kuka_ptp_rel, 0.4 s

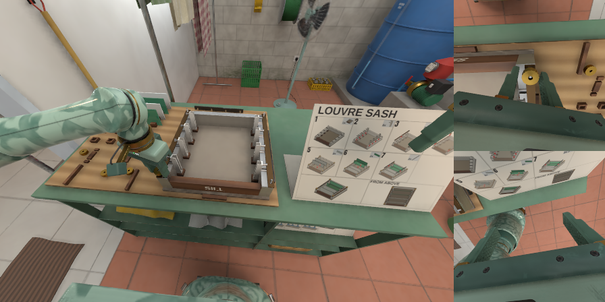R joints 157 73 -117 117 164 -134 93, 402 -364 1058, -1 -1 -100, -1 -100 1, 110. L joints 86 57 -74 128 124 -120 -85, 420 229 869, 0 0 -100, 27 96 0, 35. Torso joints 218. Base. Head 5 50. Camera 197 7 1246, 64 6 -77, 9 -100 0

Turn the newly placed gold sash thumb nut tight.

L: PTP_REL {A1 6.12, A2 0.92, A3 -7.12, A4 -0.19, A5 -1.38, A6 5.59, A7 45.32}
